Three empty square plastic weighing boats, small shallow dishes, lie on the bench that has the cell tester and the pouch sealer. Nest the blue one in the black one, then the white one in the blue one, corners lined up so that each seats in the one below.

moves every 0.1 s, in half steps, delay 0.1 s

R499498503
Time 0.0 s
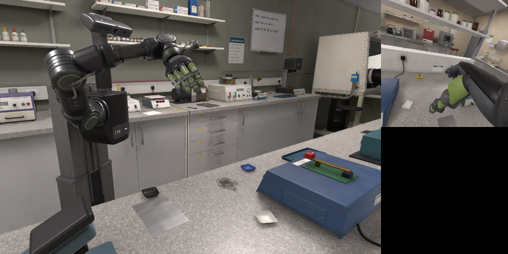C515 R504512408550583477496475403083t516498613i525600610m507602614r489602610l471598591e412501413

Ri499500500m500499500
Ri497500500m499483499r499492502l500498501
Ri495500500m499459487r498467499l501481506
Ri494500499m500453466r499447479l502457498
Ri495500499m500469463r500456457l503451476
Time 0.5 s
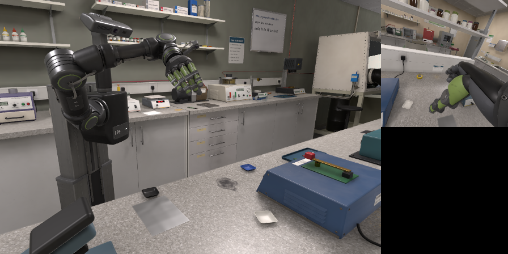C515 R504512408550583477496476403066t516498613i520600609m505562601r487567608l471576597e412501413

Rm501488471r501479457l503468463
Rm501497489r501498474l501490472
Rm500498495r500501491l500500488
Rm500500497r500500497l500500495
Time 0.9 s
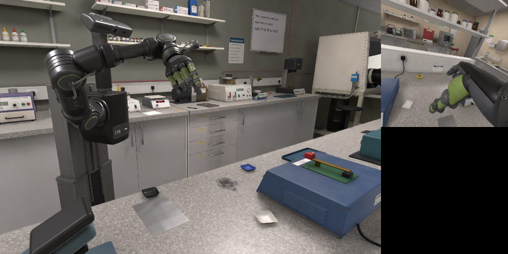C515 R504512408550583477496476403060t516498613i517600609m506550573r488546565l474544561e412501413

R507508510500498500500t500506500i499495502
R516524521502494499500t500512500i499490503r500500499
R532548537506490498500t500506501i500495502m500500499
R544566548508486497500t501521500i501482503m500500498r500500498l500500498
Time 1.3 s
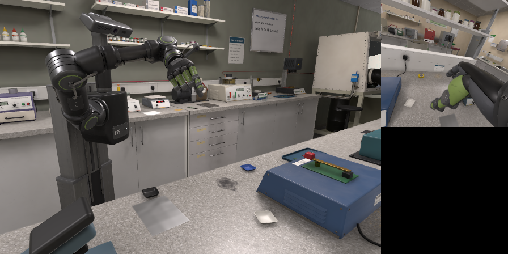C515 R507517411552583480499477403049t516507614i517593611m506550571r488546564l474544558e414502413

R552578557509484496500t500502499i500499500m500499500r501500500l501500500
R553582558509484496500t500498499i500499500m500500501r500500501l500500501
R554582560509484496500t500500499i500498500m500500501r500500501l500500501
R554582560509482496500t500498500i500501500
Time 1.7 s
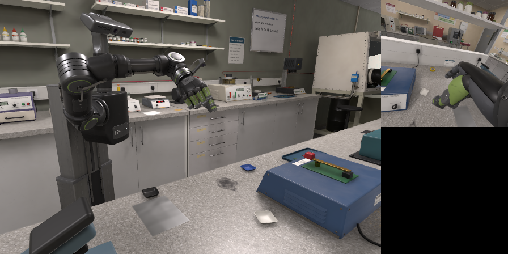C515 R517532422555583491509483402042t516511613i517588612m506550571r488546564l474544558e421504414

R553582558509482496500
R553582558511482498500
R553582558512482497500
R553582558511482495500
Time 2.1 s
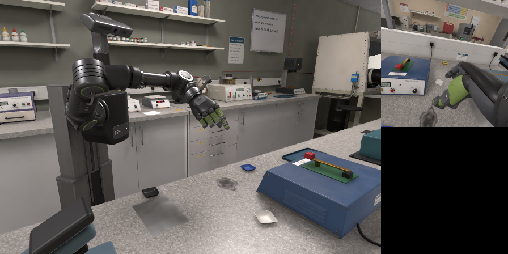C515 R528548433557582503520490403043t516510614i517590612m506550571r488546564l474544558e430508417

R553582558509482496500
R553582558509482496500
R553580558509484496500
R553582558511484495500
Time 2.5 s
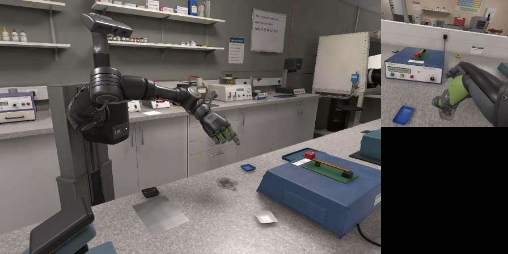C515 R538565444557581515531495405043t516510614i517590612m506550571r488546564l474544558e439514421

R553582558511482495500e550552525
R553582558509482496500
R550574553508484494500
R543564546507486496500
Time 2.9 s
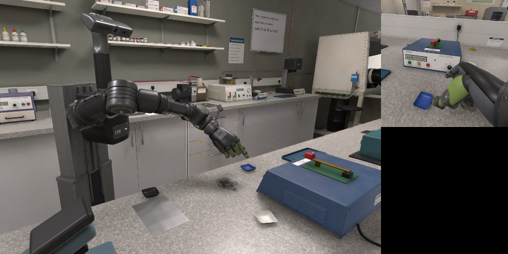C515 R547579454557578525540501408043t516510614i517590612m506550571r488546564l474544558e446522425

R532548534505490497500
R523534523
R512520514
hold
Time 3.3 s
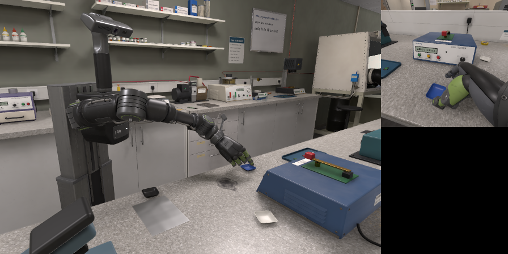C515 R554589461556576531545503411043t516510614i517590612m506550571r488546564l474544558e453529431

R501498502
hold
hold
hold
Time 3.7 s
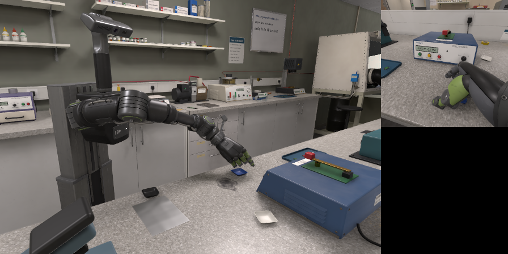C515 R554589461557576531545502411043t516510614i517590612m506550571r488546564l474544558e453530431

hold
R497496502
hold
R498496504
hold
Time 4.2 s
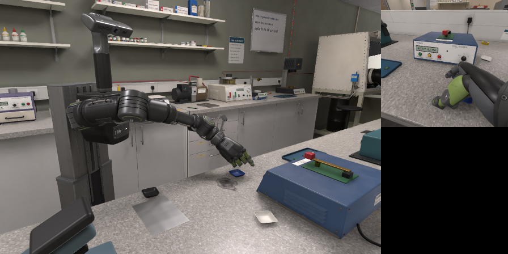C515 R554588461557576531545502411043t516510614i517590612m506550571r488546564l474544558e453530431

hold
hold
R487494492
R475492481
R460490464
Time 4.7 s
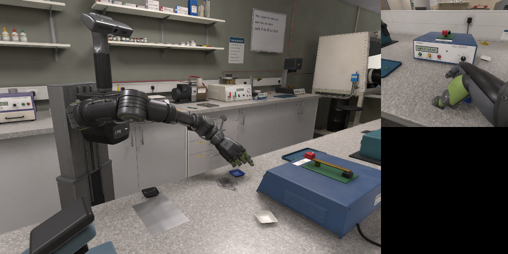C515 R552588460557576531545502411043t516510614i517590612m506550571r488546564l474544558e451528429

R450496457
R450500457
R455506465
R470506477
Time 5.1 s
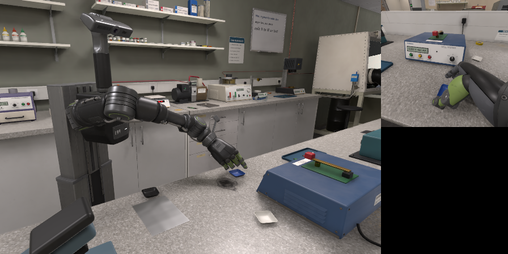C515 R543588452557576531545502411043t516510614i517590612m506550571r488546564l474544558e445525420

R480506484
R490502492
hold
hold
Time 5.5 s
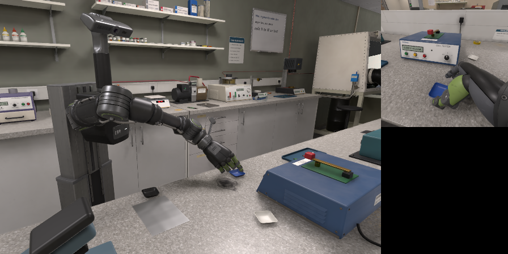C515 R541589449557576531545502411043t516510614i517590612m506550571r488546564l474544558e443525418

hold
R499500503
R502504503502502499500
R504508502
R507508503
R505508504
